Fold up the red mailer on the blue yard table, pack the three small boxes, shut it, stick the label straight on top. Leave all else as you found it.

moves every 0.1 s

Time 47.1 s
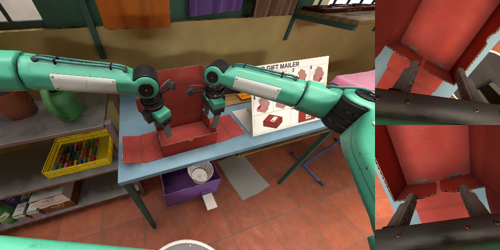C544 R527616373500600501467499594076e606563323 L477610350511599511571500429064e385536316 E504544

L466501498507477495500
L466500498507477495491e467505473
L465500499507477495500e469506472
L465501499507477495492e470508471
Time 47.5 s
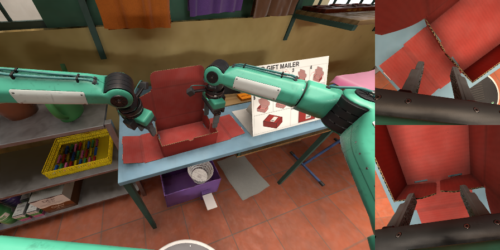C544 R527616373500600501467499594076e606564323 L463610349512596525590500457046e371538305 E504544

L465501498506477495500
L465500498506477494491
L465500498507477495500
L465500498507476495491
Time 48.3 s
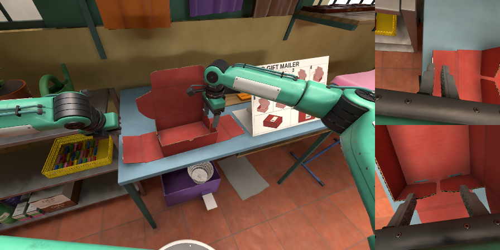C544 R527616373500600501467499594076e606564323 L433612348501587549597486521012e351550278 E504544

L481528498504486497500
L492534500
L500531501
L502522500500500501500
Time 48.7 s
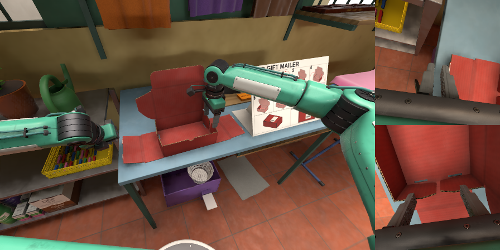C544 R527616373500600501467500594076e606564323 L427624347497585552593483533012e350556276 E504544

L502511500
hold
hold
hold
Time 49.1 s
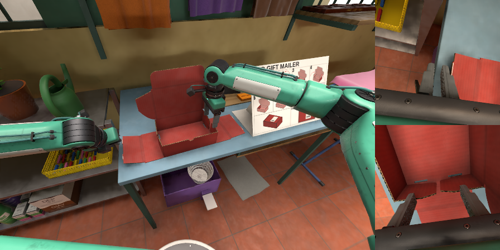C544 R527616373500600501467499594076e606564323 L428627347497585552593483533012e350557278 E504544

L509501501501500496504e502496504
L519502504502500492519e503498508
L527498507504500488500e505500510
L534495510505501485515
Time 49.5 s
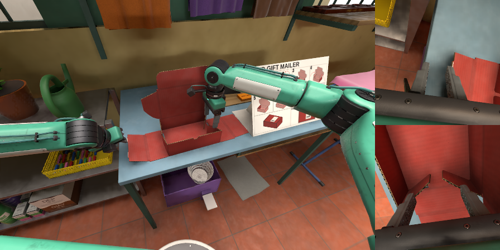C544 R528616374500600501467499594077e607564323 L435627350507583555590471533039e351556280 E504544

L533495510506501483500
L529496508506501482513
L523495507506501481500
L520491506507501481506
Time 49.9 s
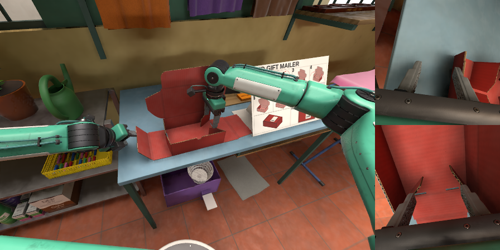C544 R527616373500600502468498595078e606564323 L445625353527573562579446528060e351559279 E504544

L522488507507500482500
L527486508506500483500
L536483512505500486500e511501523
L544481514503500491497
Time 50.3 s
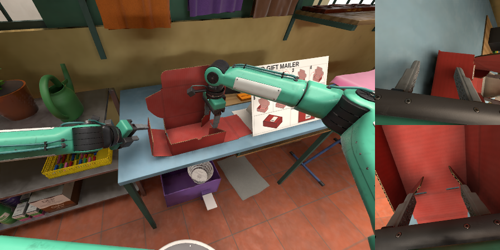C544 R528616373501600502468499595078e607564323 L457618357542560568565428524059e352562282 E504544

L544483514500501499500
L538488512498501507500
L526495508496500513500e535479544
L516502505495500517495e532476537
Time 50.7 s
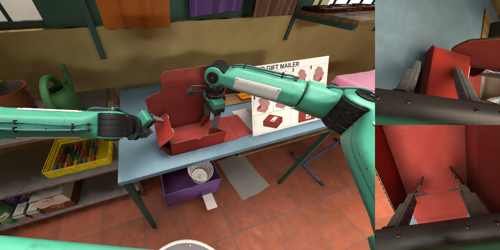C544 R527616373500600501467499595077e606564323 L471615362535567566573437526052e364556301 E504544

L507508502494500518500e530478530
L503511500493500518495
L501512500494500518500
L500513499494500519493
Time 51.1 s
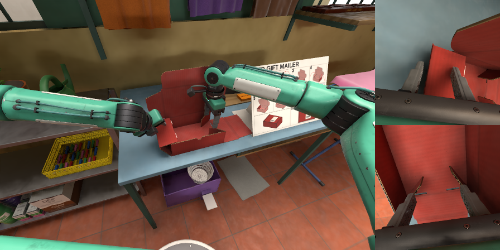C544 R527616373500600502468499595077e606564323 L472617363517578560586458530043e375548312 E504544

L499518499493500519500
L496525498491500519488e533489522
L494529498490500519500
L492533497489500520483
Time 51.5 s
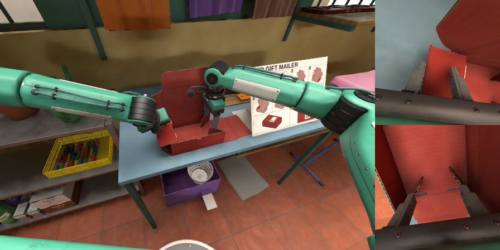C544 R527617374500600502468498595076e606564324 L472616364501582557592478532041e385541319 E504544

L491535496489499518500
R500501502500500500500 L499502502500500499500
L499502502500500497510
R499502501 L499504502499501500500
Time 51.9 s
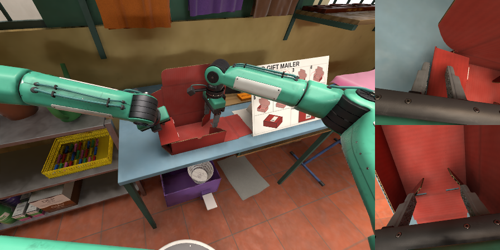C544 R527615374500600502468498595077e607563323 L472615363500582557592478532039e386540318 E504544

L501504499498501503513
hold
hold
L500504498
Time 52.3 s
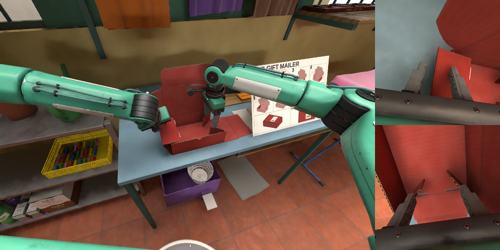C544 R527616373500600502468498595077e606563322 L472615363499582557593480531041e386540318 E504544

L500504498499500500475
R500504499 L500504498499500498500e500501500
R500505499 L499506497499500496500
R500506499 L500507497500501494500
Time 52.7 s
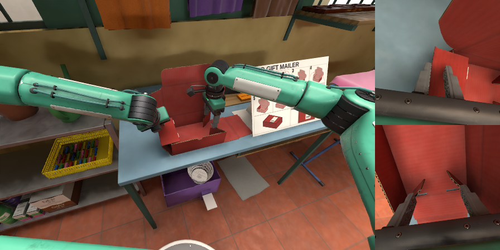C544 R527616373500600502468498595077e606564323 L472615363503582558592475531021e385540318 E504544

R500507499 L501508497500501492513
L502509497500501491500
L502508497500502491514
L502508497500502491500
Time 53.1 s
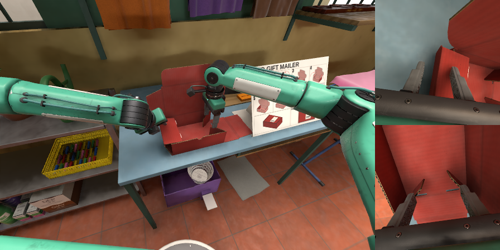C544 R527616374500600502468498595076e606564323 L472616363514579560588463529045e379545314 E504544

L502507498500502491509
L502506497500502492500
L502504498500502492500
L504502499501501491500
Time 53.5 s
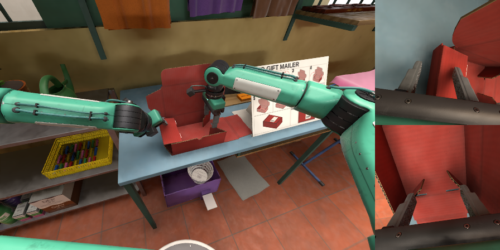C544 R527616374500600502468498595077e606564323 L473618363525576560583452527053e374550310 E504544

L506500499502501491500e494508495
L509498501502501491500
L510497502502500492503
L512497503501500494500
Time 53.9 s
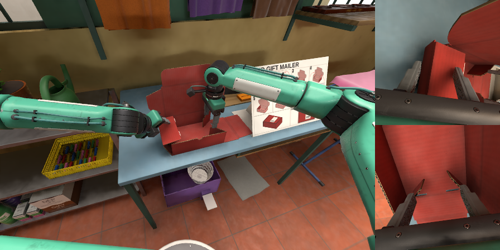C544 R527616374500600502468498595077e606564323 L476617363533570563577441525056e372553309 E504544

L515496504501500497500
L512497503
hold
hold
hold
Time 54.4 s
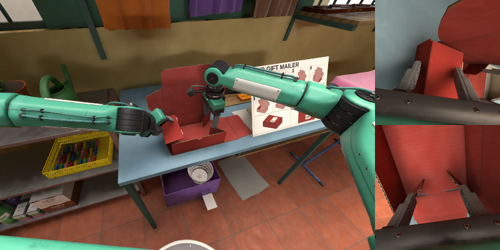C544 R527616374500600502468498595077e606564323 L480616364534570563576440525057e374554311 E504544

hold
hold
L502502500499500503497
L503504500498500507496
L504506500497501510500
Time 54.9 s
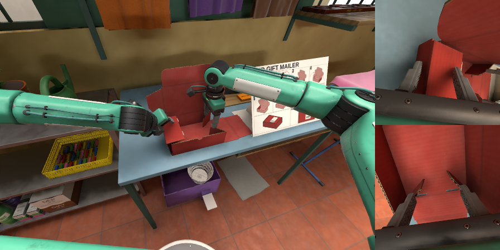C544 R527616374500600502468498595077e606564323 L480617365530573562579445526053e376553313 E504544

L503508500497500511497e519487514
L501508500497500511500
L501508500496500511495
L500508500496500511500
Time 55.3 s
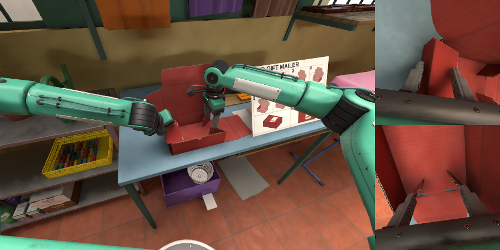C544 R527616374500600502468498595077e606564323 L481620365519579558587459528046e383548318 E504544

L500509499496500512496
L499512499496500512500
L498515499495500513490
L497518498495500513493
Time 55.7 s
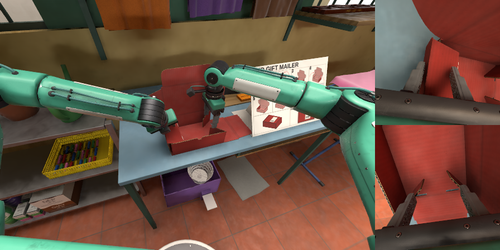C544 R527616374500600502468498595076e606564323 L481620365508583556592472529043e390544322 E504544

L496521498494500515490e525494513
L494524497493500516490
L492527497492500516490
L491528496492500515500
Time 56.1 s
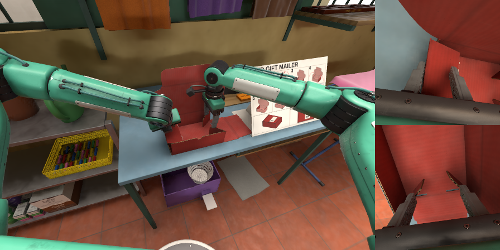C544 R526616374500600503468497595076e605564324 L481619366498584554594484529042e396540325 E504544

L489530495491499515500
L487532492491499515500
L485534489491500514500
L485535489491500513500
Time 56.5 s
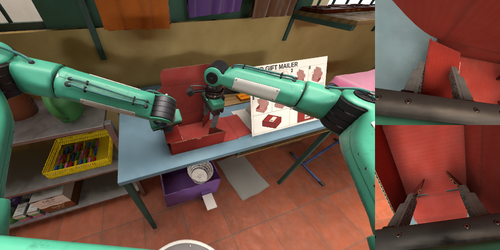C544 R526616374499600502468498595075e605564324 L480619366492584554595490530042e399538326 E504544

R499501501500500500500 L499501501499500499510
hold
L499501502499500502492
hold
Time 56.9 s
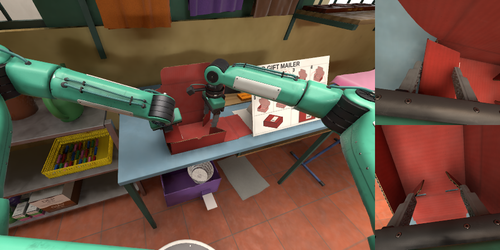C544 R526615374499600502468498595077e606564322 L481618365495583555595486530047e398539325 E504544

L499502498
hold
L499500499499500501500
R501499499 L499500499499500501466
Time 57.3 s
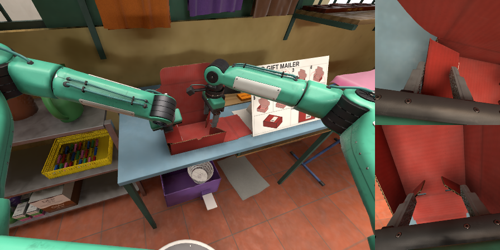C544 R526615374499600502468498595077e606564322 L480619365493584554595489530033e399539325 E504544

R503493499 L499501499
R509491499499500500500
R518494499499501500500 L501501499
R522498499499502499500
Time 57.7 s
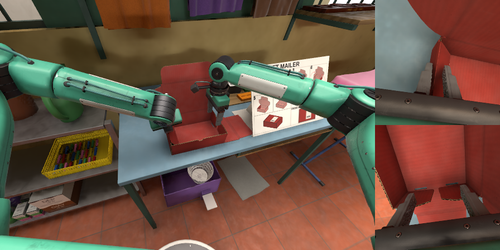C544 R532613373500600501469499595077e609563321 L480619365492584553595489530018e399539325 E504544

R521500499
R515500500499501500500
R507501499499500500500
hold
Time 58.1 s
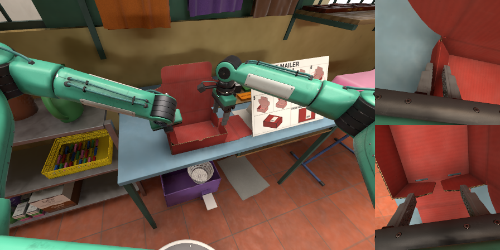C544 R536613374500600500470500595077e613563319 L480619365492584553595490530017e399539325 E504544

R499500499
hold
hold
hold
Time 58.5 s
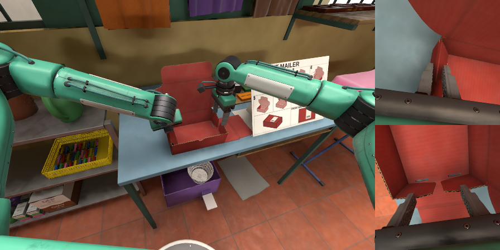C544 R536613374500600500470500595077e612563319 L480619365492584553595490530016e399539325 E504544

hold
R501503498500501500500
R502506498500502500500 L500501500500500499510
R502508498 L499504500498501501500
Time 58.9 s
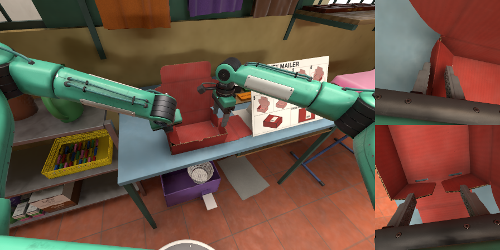C544 R537615373500600500472500596077e613564319 L480619365493584553595490530026e399539325 E504544

R501507499 L498507501496501502500e504500502
R500508499 L497512500495501504500
R500510499 L495515498495501506491
L494519496496500508500
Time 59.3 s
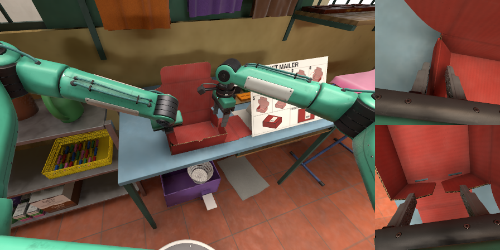C544 R537615374500600501472499596076e613564320 L480622365489587549596496528022e401539327 E504544

L493520495497500508481
L493520495497500506500
hold
hold
